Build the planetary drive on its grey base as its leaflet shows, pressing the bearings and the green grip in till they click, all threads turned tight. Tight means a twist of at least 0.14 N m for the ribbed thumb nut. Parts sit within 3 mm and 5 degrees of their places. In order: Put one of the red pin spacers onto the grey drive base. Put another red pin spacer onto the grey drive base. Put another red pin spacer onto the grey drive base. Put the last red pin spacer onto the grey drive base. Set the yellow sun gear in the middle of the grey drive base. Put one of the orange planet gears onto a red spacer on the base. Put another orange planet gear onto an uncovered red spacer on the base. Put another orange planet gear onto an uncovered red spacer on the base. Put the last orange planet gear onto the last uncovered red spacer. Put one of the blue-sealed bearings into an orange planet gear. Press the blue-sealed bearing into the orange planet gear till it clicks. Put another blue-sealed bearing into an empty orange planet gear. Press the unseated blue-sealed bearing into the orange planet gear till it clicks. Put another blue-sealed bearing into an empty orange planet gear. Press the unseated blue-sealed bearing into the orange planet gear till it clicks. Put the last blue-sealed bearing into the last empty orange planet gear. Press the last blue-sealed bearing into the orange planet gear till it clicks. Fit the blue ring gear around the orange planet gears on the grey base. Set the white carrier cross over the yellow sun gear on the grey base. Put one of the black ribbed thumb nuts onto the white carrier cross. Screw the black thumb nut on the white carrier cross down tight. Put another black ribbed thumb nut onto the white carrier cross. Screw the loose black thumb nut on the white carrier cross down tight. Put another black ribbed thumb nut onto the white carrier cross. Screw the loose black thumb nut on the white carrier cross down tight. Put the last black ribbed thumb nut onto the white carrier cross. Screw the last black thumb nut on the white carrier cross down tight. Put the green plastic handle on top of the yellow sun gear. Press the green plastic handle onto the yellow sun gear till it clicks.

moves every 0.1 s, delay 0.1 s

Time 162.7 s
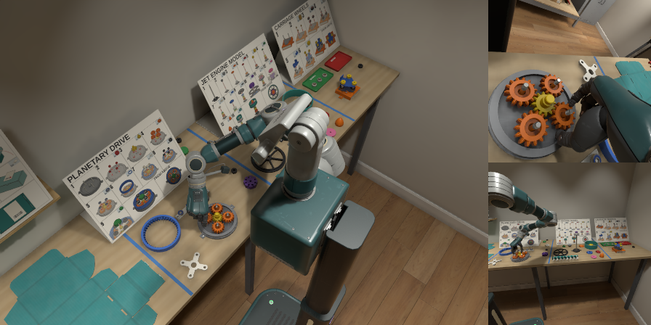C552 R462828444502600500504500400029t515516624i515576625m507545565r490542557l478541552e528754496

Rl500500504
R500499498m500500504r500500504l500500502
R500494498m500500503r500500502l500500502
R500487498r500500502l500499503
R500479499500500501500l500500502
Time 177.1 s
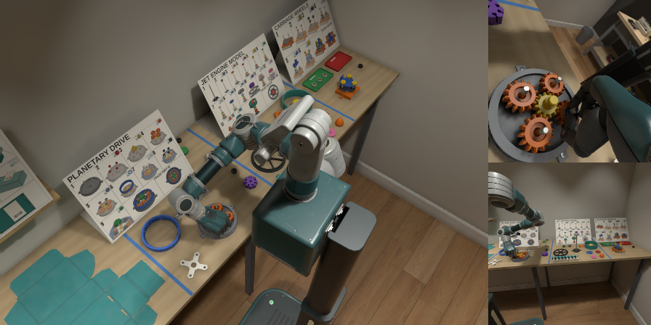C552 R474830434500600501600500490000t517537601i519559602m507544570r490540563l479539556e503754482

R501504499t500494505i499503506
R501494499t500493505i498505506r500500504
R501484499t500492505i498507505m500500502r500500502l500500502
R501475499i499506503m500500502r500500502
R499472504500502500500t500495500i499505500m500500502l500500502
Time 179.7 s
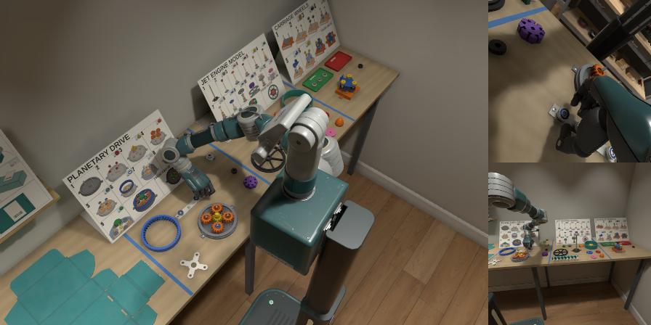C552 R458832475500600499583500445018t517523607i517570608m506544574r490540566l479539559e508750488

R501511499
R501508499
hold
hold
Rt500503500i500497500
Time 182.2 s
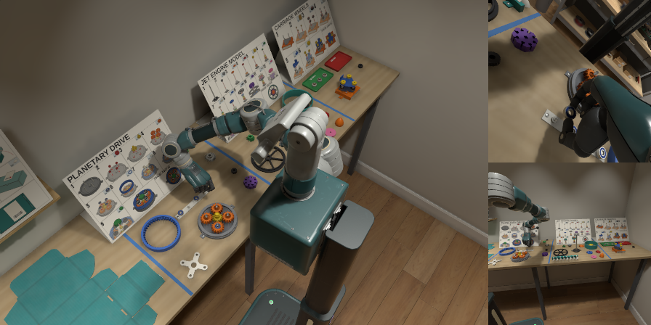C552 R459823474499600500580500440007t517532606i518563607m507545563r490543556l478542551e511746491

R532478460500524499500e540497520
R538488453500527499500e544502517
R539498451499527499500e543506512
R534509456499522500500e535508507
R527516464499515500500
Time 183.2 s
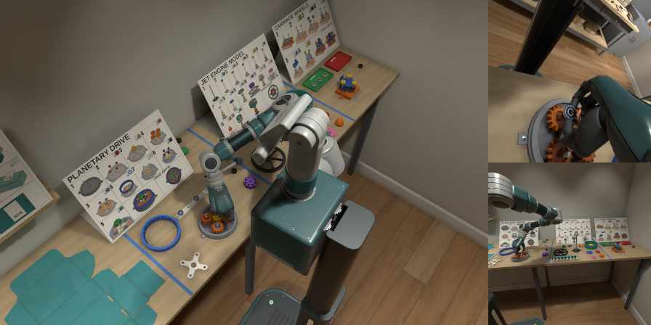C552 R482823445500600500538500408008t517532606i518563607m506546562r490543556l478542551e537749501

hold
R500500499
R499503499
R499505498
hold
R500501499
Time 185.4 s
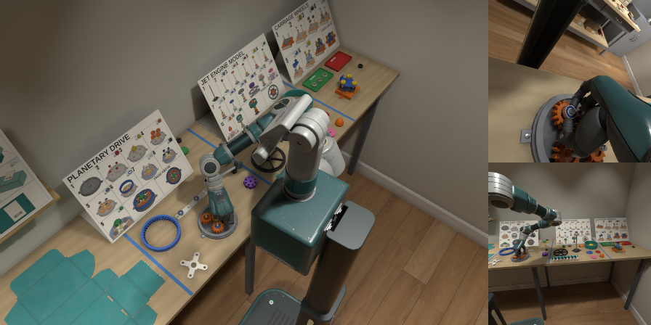C552 R482829445500600499538500408008t518532605i518563607m506546562r490543556l478542551e536752499

Rt499499500i500501500
Rt500498500i500502500
Rt500497500i500502500
Ri500502500
R501498499
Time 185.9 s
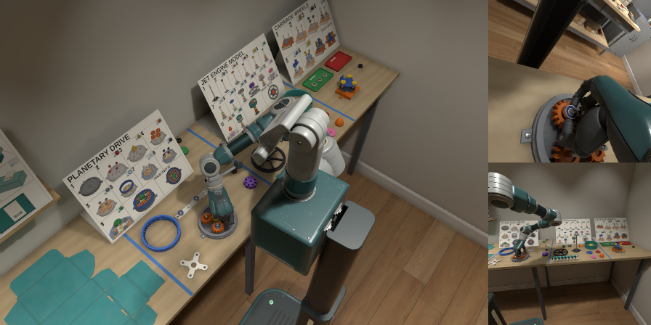C552 R482829445500600499538500408011t517530605i518565606m506546562r490543556l478542551e536752499

R502493499t500498501
R502491499t500504501i499497501m500498512r500497510l501497509
Rt500504501
Ri500496501
Rt500502500i500496501
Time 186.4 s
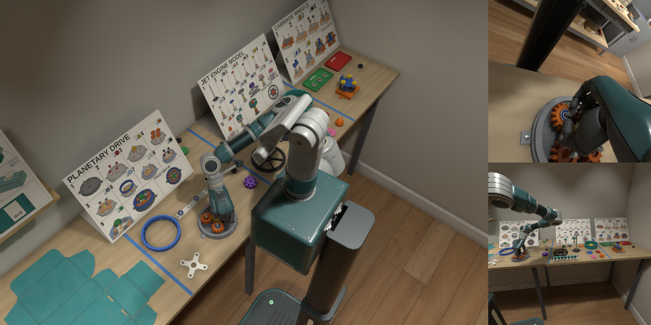C552 R483827445500600499538500408008t517531606i518564607m507543571r490540563l479539558e537751500

Rt500502500r500500501
hold
Rt500500499i500498499l500500499
Rt501503498i501495497m500500498r500500498l500501498
R500502499t500499500i500499500m499500500r499500500l500501500
R500507499t500501499i500497499m500500499r500500499l501500500
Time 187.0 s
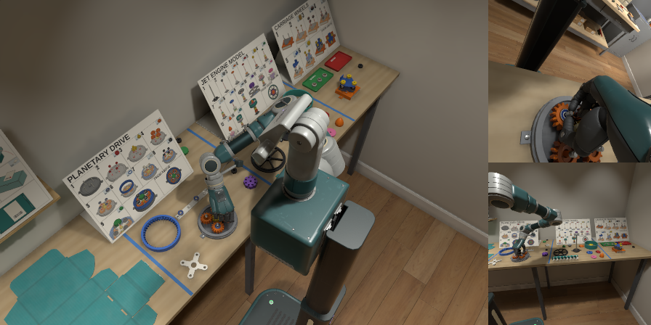C552 R483827445500600499538500408001t518535605i518558607m507543573r490540565l479539559e537751500

R500511499t500499501i500502501m500500501r500500501l500500501
R500513499t500500501i500502501
R500516500
R501519500t500498502i499503503e497505497
R501520499t500501502i499500503
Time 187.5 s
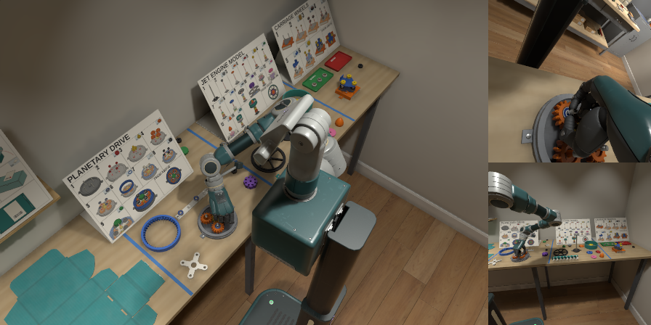C552 R482830445499600499538499408001t518535604i519559604m506543574r490540566l478539560e537752499

R501520499t500504501i500497502m500500497r500500497l501500497
Rt500506501i500495502
Rm500500497r500500497
Rm500500497r500500497l501500498
R501516500t501503502i500496503m500500498r500500498
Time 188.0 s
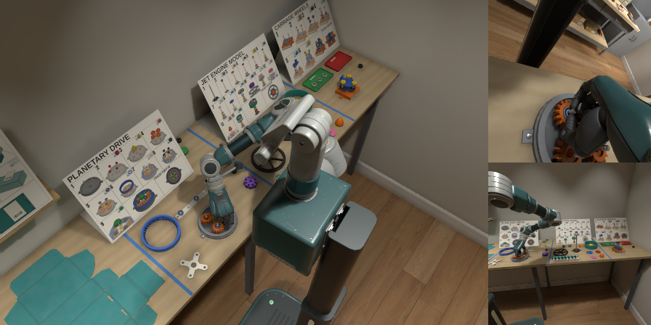C552 R482830445500600499538499408000t517537601i519558602m506543571r490540563l479539557e536752499

R501512501t501499504i499501505m500500501r500500501l500500501
R501504500t501494506i499505506l500500503
R501494500t500492506i498506506m500500502l500500504
R501484500t500491506i498507506m500500502r500500502l500500502
R501475499t500494502i499506503m500500502r500500502l500500501
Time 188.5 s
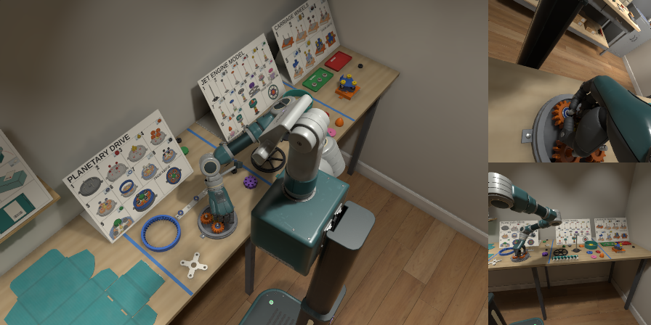C552 R482828446500600499538499408006t518532606i518562607m507543571r490540563l479539559e536752499

R497472499500506500500t500495500i500505500m500500502r500500502
R487475501500518500500t499494499i499506499m500500502
R479481502500530500500e512491505
R476488503500540499500e516492505
R476494504500545499500t500499500e519495504
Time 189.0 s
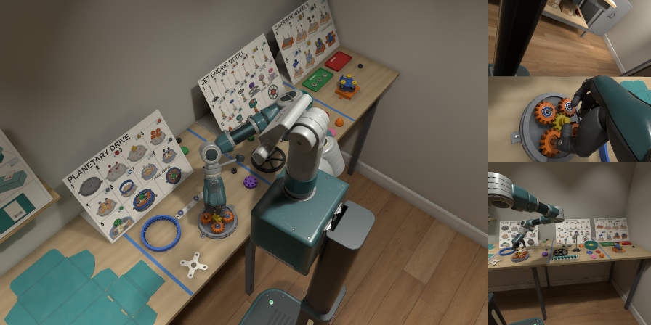C552 R476816447500600500507500400018t517524606i517570608m507543574r490540566l479539559e541746502

R475497504501547500500e518496503
R475499503501546500500
R476499502500544501500
R476500502500543501500e512519494
R476500502500544500500e512538485
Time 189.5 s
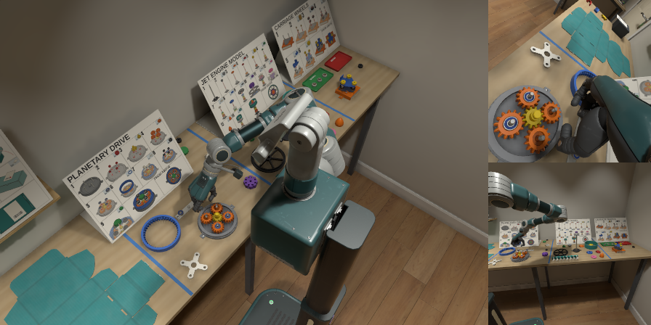C552 R463815450500600500430500428019t517523606i517571608m507543574r490540566l479539559e548745503

R476502503501546500500e506543480
R475504504501547500500
R474506503501547500500
R474508503502547500500
R475512503502546500500
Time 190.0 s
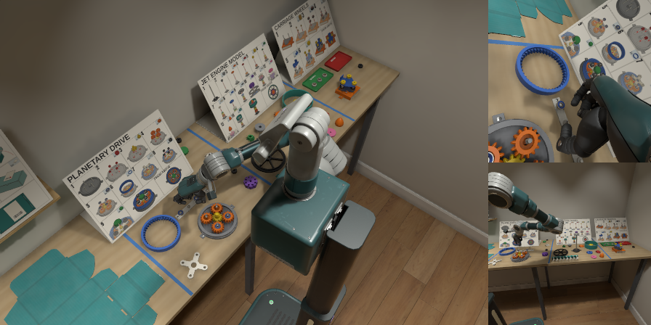C552 R449816452501600498400501504019t517523606i517571608m507543574r490540566l479539559e547764494

R479520503501541500500
R484526501501531500500
R492526500502516500500
R498520499502505500500
R501510499
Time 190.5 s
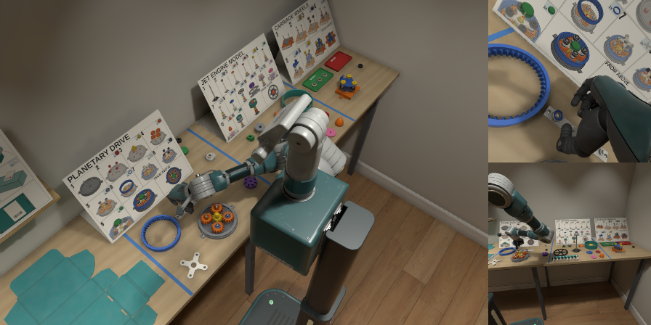C552 R441826453500600499416501555019t517523606i517571608m507543574r490540566l479539559e537780478

hold
R500501498500500500500
Re499498503
hold
hold
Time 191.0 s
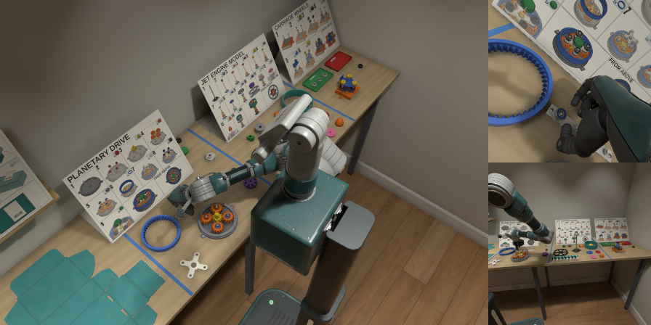C552 R441829453500600500417500555019t517523606i517571608m507543574r490540566l479539559e537781478

R500503498
R499508497
R498512497
R498514497
R499512498
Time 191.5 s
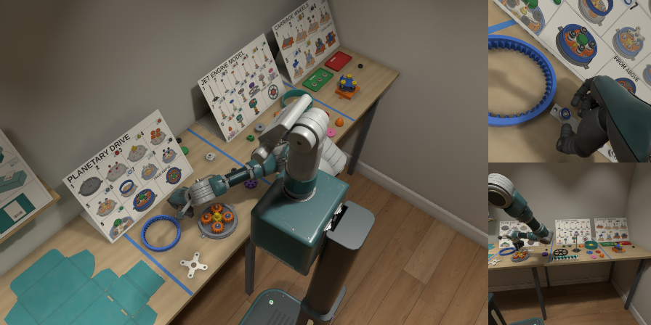C552 R440833453500600500417500555019t517523606i517571608m507543574r490540566l479539559e536781477

R500508498
R500504499
hold
hold
R500499498t500503500i500497500
Rt501508500i501491500
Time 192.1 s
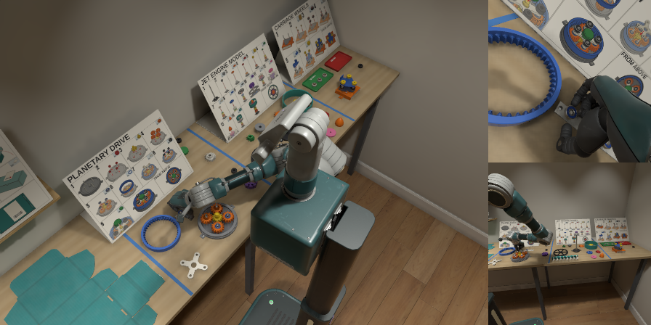C552 R440836453500600500417500555019t517523606i517571608m507543574r490540566l479539559e536782475

Rt500506500i500498499
Rt500503499i500498499m500500499r500500499l500500499
Rt500499500i500499500m499500500r500500501l500500501
Rt501500500i500500501
Rt501502500i500501500m500500501l500500501
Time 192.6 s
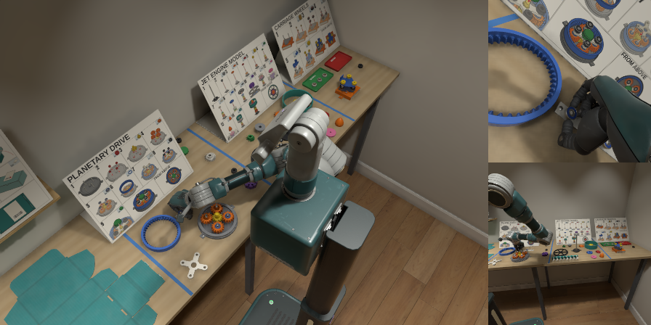C552 R440836453500600500417500555010t517529606i517566607m506543574r490540565l479539559e536782475

Rt500504500
Rt500504500
hold
Rt500498500i500499500
Rt500500499i500497499m500500498r500500498l500500498
Rt501503498i501495498m500500497r500500497l501500497
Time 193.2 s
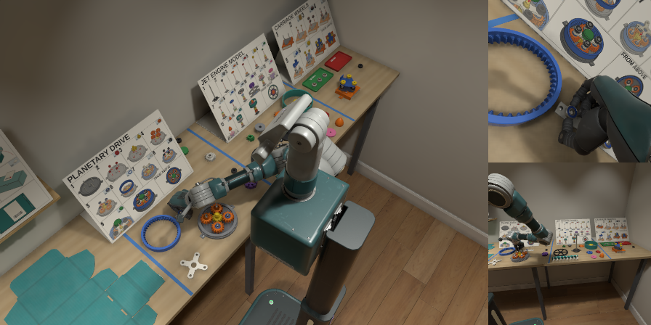C552 R440836453500600500417500555008t518532607i517567608m506543575r490540566l478539560e536782475

Ri501495498m500500497
Rm500500497r500500497l501501497
Rt500504499m500500497r500500497
Ri500496499m500500497l500500498
Rm500500497r500500497l500500498
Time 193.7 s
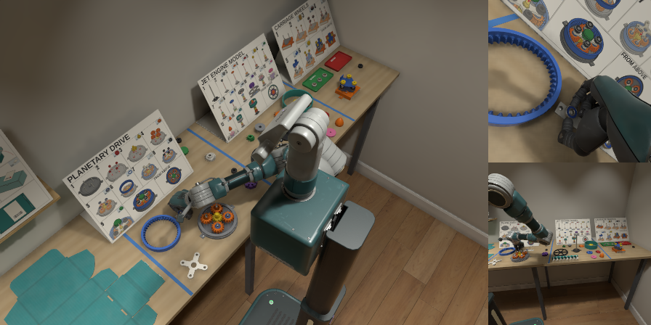C552 R440836453500600500417500555007t518532606i518565607m506543570r490540562l479540556e536782475

Rt500504498m500500497l500500498
R501499499i501495499m500500497r500500497l500501498
R501495499
R501489499i501495498m500500497r499501498l500501498
R500480499
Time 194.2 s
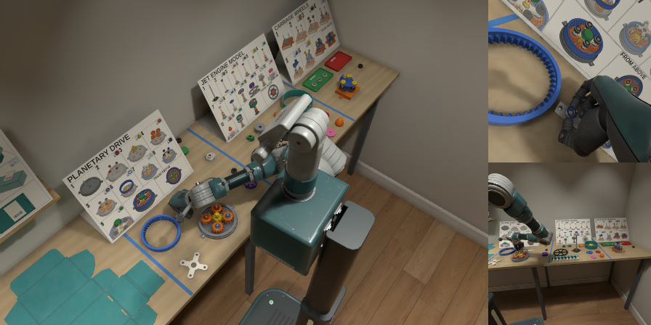C552 R440836453500600499417500555006t518532606i518564608m506543566r491540558l479541553e536782476

R501473499500499500500
R505468499500494500500t500505498m500501499r500501499l500501499e501487515
R512466500500488500500e509481522
R528469502500480500500
R545477503500473500500m500501500r500502499
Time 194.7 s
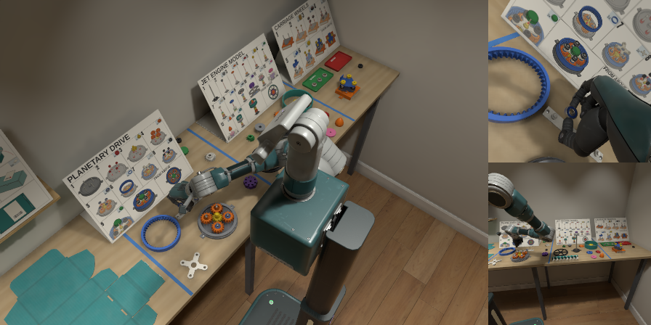C552 R442821453500600500412500548007t518532606i518564607m506544563r490541557l478542551e538777482

R555488503500469500500
R556499503500469500500
R548509502499476500500
R536517501499484500500
R520519500
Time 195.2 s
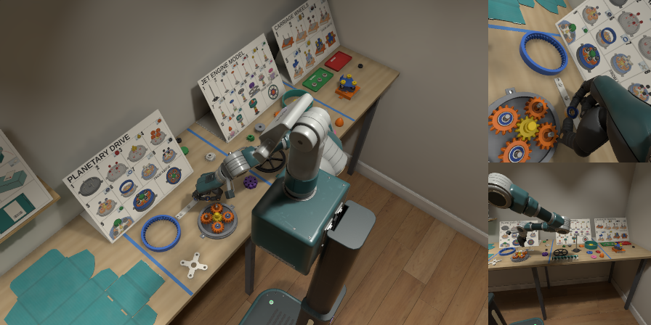C552 R468817455499600500400499500007t518532606i518564607m506545563r490543556l478542551e565760496

R507517499500498499500
R501510499
hold
hold
hold
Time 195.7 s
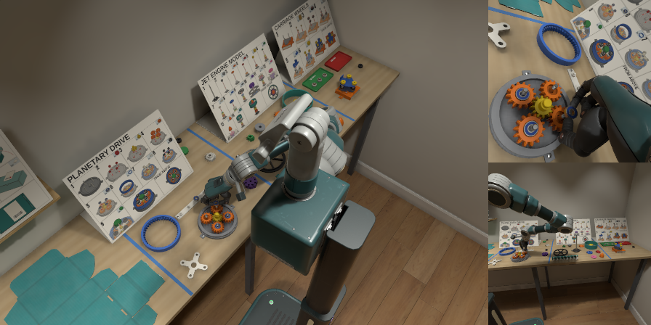C552 R473823455500600500400500493007t518532606i518564607m506545563r490543556l478542551e569758495

R501503499499500501500
R501506499
R501504499499500501500
hold
hold
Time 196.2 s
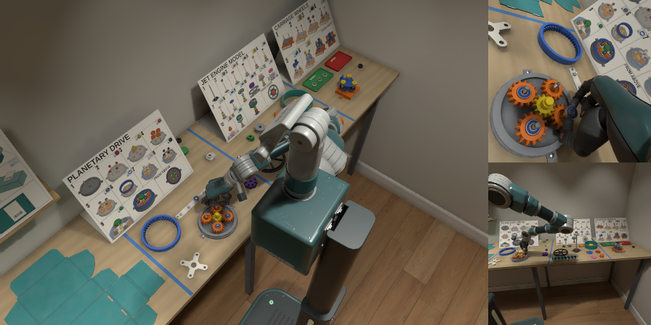C552 R474825455499600498400499493007t518532606i518564607m506545563r490543556l478542551e570759495

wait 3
R500501498
R500503498
R500503499
R500503499
R500505498
R500506498
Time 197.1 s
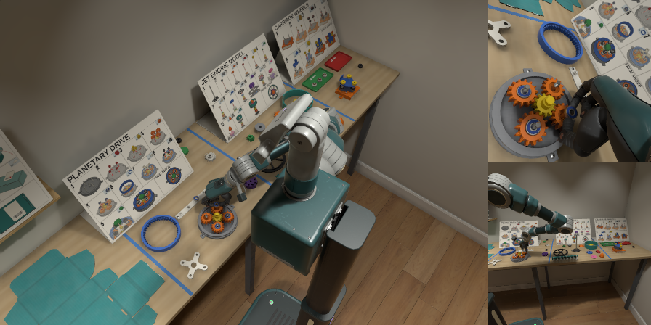C552 R473826456499600498400499493007t518532606i518564607m506545563r490543556l478542551e570759495

R500507499
R501507499
R501504498
hold
hold
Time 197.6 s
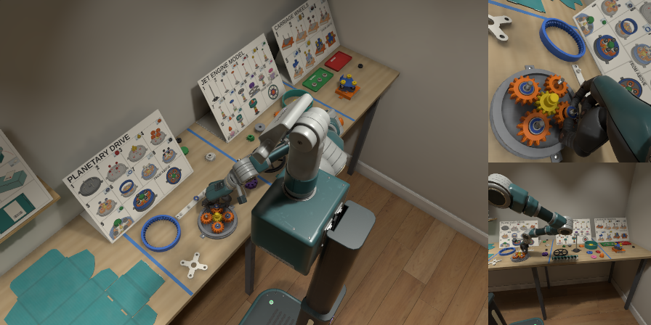C552 R473829455499600498400498493007t518533605i518564607m506545563r490543556l478542551e570761494

Rt500502499i500497499
Rt501500500i500499500
Rt500499500i500501500
Rt500498500i500502500
Ri500502500
R500501499t500498500
R500498499501500500500i500501500
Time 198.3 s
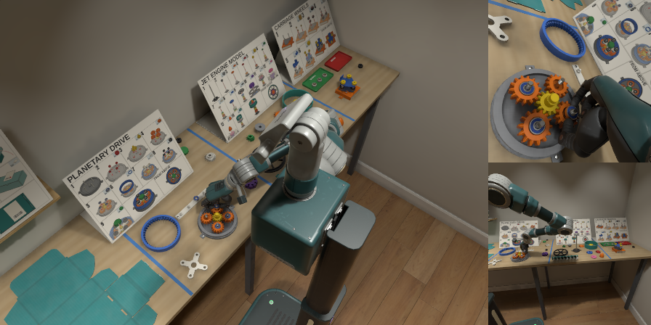C552 R473829455499600498400499493010t517530605i518566607m506545563r490543556l478542551e570761494

R500493499502500499500
R499491500
Rt500499501m500499503r500499502l500499501
Rt500498501i500500501m500499507r500497503l501498505
Rm500498507r500498506l500499503
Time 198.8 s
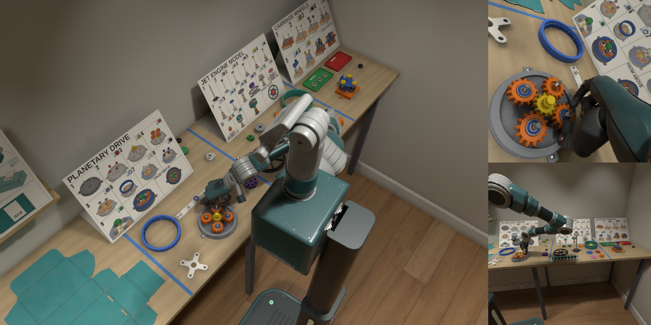C552 R473827456499600500400499493012t517529606i518567607m506544565r490542557l478542552e569760494

Rt500505500i500496501m500499508r500499509l501498507
Rt500505500
Ri500495500
Ri500495500
Rm500501501
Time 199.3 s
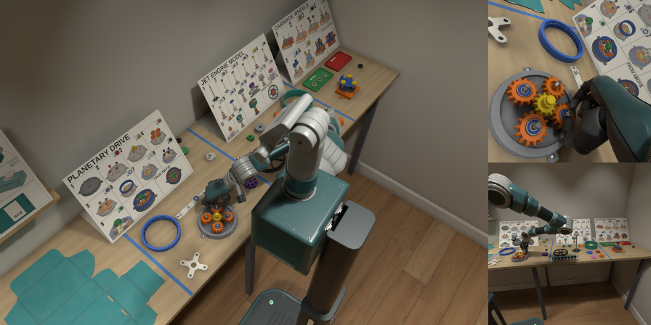C552 R473827456500600500400500493005t518532606i518563608m506543574r490540566l479539559e569760494

Rt500501500i500498500
Rt500499499i500498499
Rt501502498i501496498m500500498r500500498l500500499
R501502498t500499500i500499500m499500500r500499500l500500501
R501507498t500503499i500497499m500500499r500500499l500500499
R500511498t500500501i500502501m500500501r500500501l500500501e498501500
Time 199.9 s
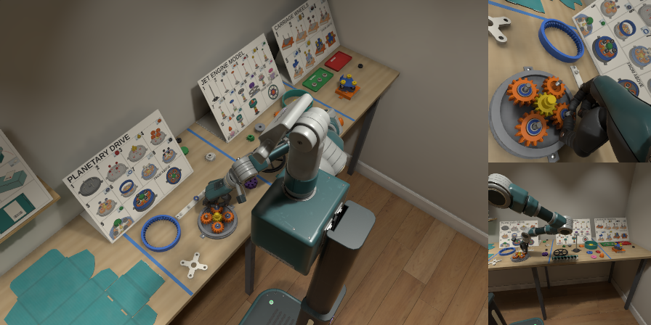C552 R473827456499600500400499493002t518534605i519558607m506544573r490540565l479539559e569760494

R500512499i500502501
R502515499t500500501
R502519499t500500502i499504503
R501521499t500499503
R501520499t500501502i499499503m500500499r500500499l500500499
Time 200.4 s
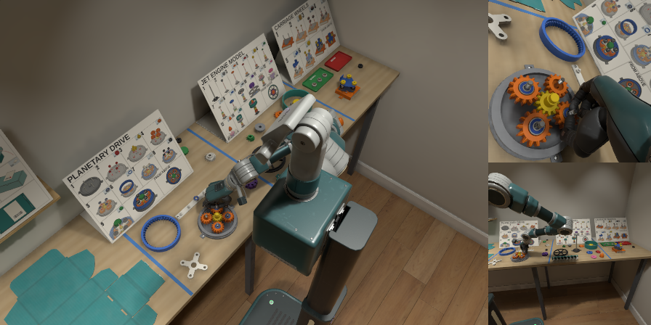C552 R473830456497600499400497493000t517536603i519558604m506544574r490540566l478539560e569761494

Rt501504501i500496502m500500497r500500497l501500497
Rt501505500i500495501
Rm500500497r500500497l501501497
Rm500500497r500500497l501500497
R502517499t501502501i500498501m500500499r500500499l500500499
R502513499t500499500i500499500m500500501r500500502l500499501
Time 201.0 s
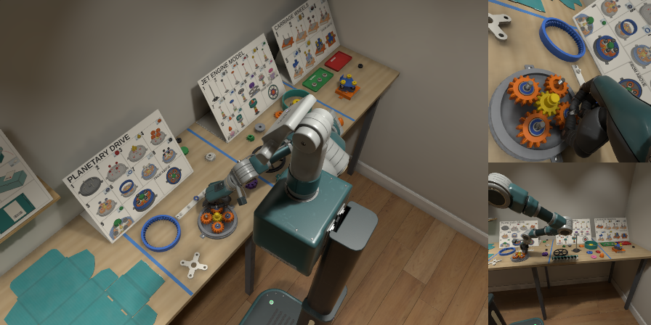C552 R473830455497600499400497493000t517537602i519557603m506544570r490540562l479540556e569761494

R502505499i500501500m500500502r500500502
R501494499t500497501i500501501
R501483499i500502501l500500501
R501474499
R496471502501501500500t500493502i499507502m500500501r500500501l500500501
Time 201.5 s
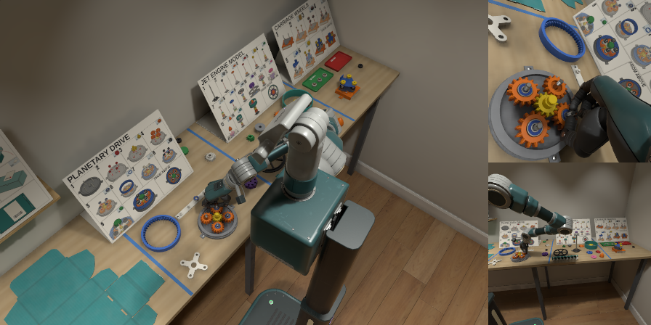C552 R473827456500600499400500493001t517534602i519558603m507544571r491540564l479539557e569760495

R486471509500503500500t500490504i498510503m500500502r500500502l500500501
R472479519500505500500i498509504m500500502l500500501
R460493529500507500500t500495502i499506502m500500502l500500501
R459510529500507500500i499503501
R470527520500506500500
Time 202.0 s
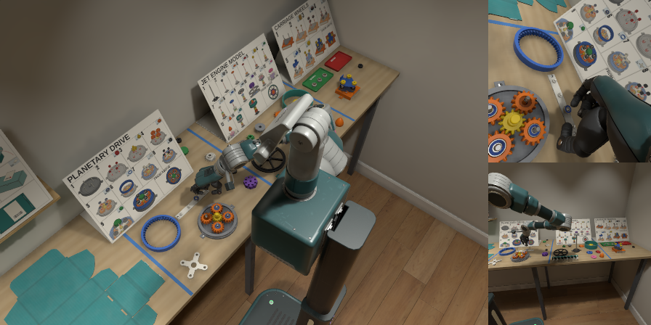C552 R465816462499600500400499498016t517525606i517568607m506544573r491540565l479539559e562757497

R484533510501504500500e486513493
R495527503501502500500
R500516499
R502508498
hold
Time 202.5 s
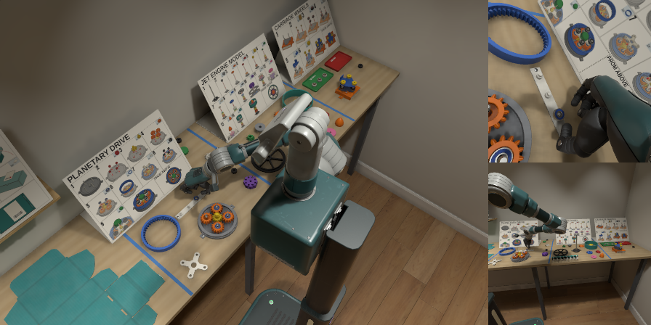C552 R454829470500600500400500506018t517524606i517570607m506544574r491540566l478539559e555763494

hold
hold
R499504498
R499508497
R499512496
R499514496
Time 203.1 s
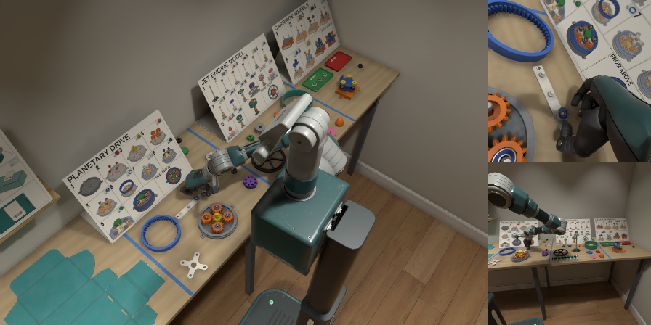C552 R454831470500600500400500506018t517524606i517570607m506544574r491540566l478539559e555764494

R499512497
R500508498
hold
R500501499
R500500499
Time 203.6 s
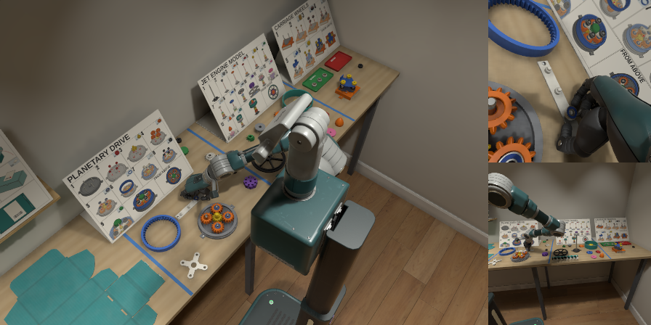C552 R453836469500600500400500506018t517524606i517570607m506544574r491540566l478539559e554767492

Rt501505500i501495500
Rt501511500i501489500
Rt500501500i500499500
Rt500501499i500498498m500500497r500501498l501501498
Rt500500498i501498497r500500497
Rm500500497l501501497
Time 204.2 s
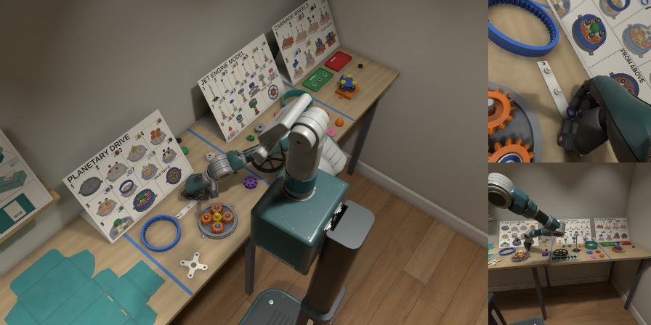C552 R453836469500600500400500506012t517528606i517567607m507544574r491540565l479539559e554767492

Rt500504499i500496499m500500497r499500497
Ri500496500m500500497r499500497l500500498
Rt500504500m500500497l500500498
Rm500500497r500500497l500500498
Rt501504499i501496499m500500497l500501498
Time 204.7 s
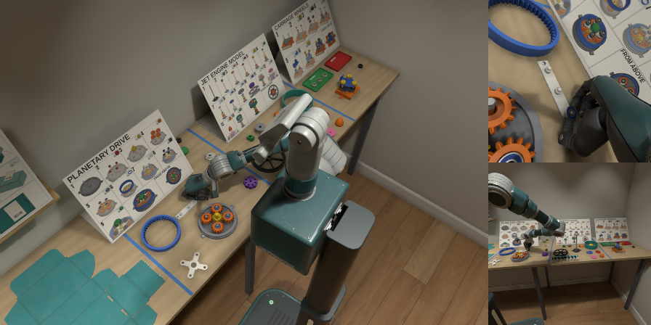C552 R453836469500600500400500506008t517531605i518564606m507544569r490540561l479540555e554767492

Rt501504499i501495499m500500497r500501497l500501498
Rm500500497l500501498
R500497499t500505498r500501498l500501498
R500492499m500501498r500501499
R500485499
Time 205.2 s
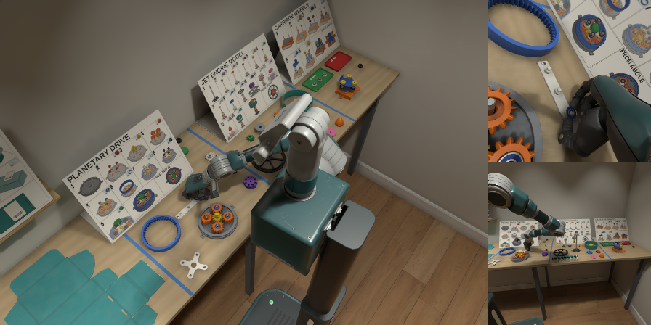C552 R453836469500600500400500506007t518531606i518564607m507544564r490541557l478541552e554767492

R501477498
R501472497500493500500t500504499r500501499
R502469495500482500500
R503470491500470500500
R506475484500461500500
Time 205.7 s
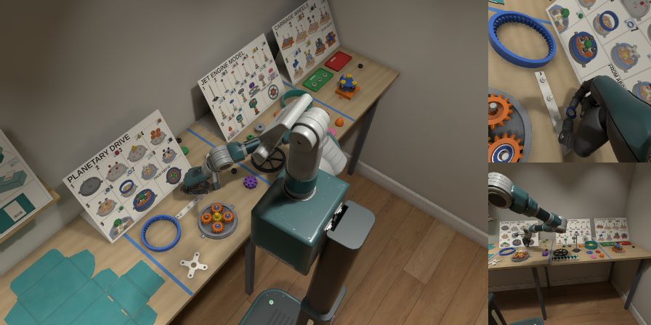C552 R453824468500600500400500494007t517532606i518564608m507545563r490542556l478542551e554760496

R509481478499455500500
R511487473499453500500
R511493470499452501500
R512498468499452501500
R512504468499454500500
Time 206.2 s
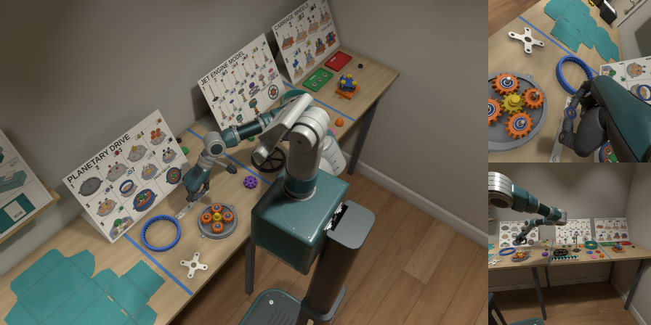C552 R458815457500600500435500424007t517532606i518564608m507545563r490542556l478542551e548751501

R512510469500460500500
R510515475500471500500
R506519486500486500500
R503517495
R501508498
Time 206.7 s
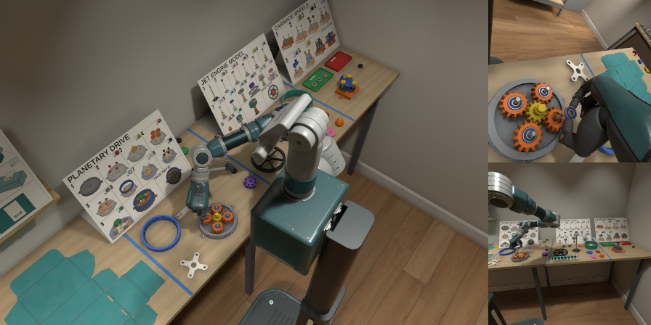C552 R463821444499600500490500401007t517532606i518564608m507545563r490542556l478542551e536756497

R500501499500500500500e497498501
hold
hold
hold
R500502499500500499500
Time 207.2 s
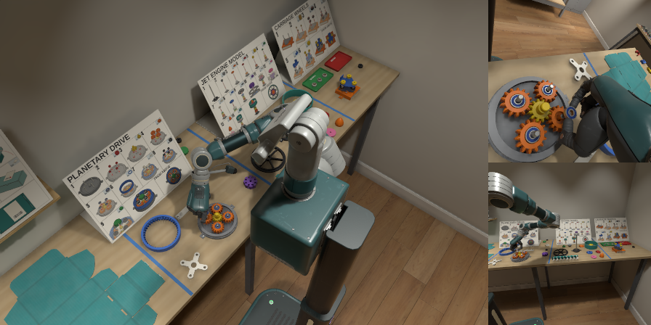C552 R463823444500600499490499400007t517532606i518564608m507545563r490542556l478542551e536756497

R500505499499500498500
R500504498
hold
hold
hold
R500501499
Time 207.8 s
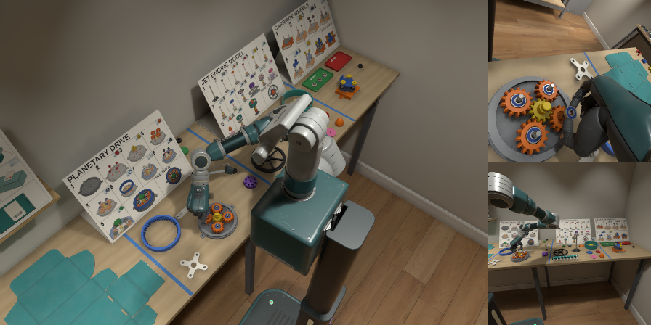C552 R463825444501600498490498400007t517532606i518564608m507545563r490542556l478542551e535757496

R500502499
R500503498
R501503498i501494497r500501500
R501505499
R500506499
